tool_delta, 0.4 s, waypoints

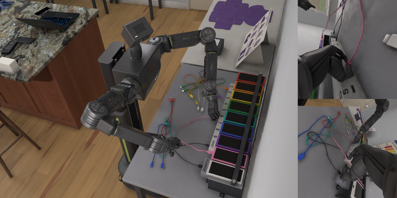R -5 1208 814, 31 94 -13, 40 0 92, 16, tips 14 19 91, 14 59 92, 6 37 62, -8 34 55, -18 33 50. L 253 1350 1119, 45 86 -24, 45 2 89, 5, tips 15 -26 90, 16 -50 91, 5 -38 53, -8 -36 47, -18 -35 43. Base. Camera 1370, -8 71 70, 99 11 0

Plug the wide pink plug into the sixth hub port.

R499499501500500500501t500500500i500500500m500500500l500500500 L493500502493500504495t502474483i505522481m500500500r500500499l500500500 B500500500
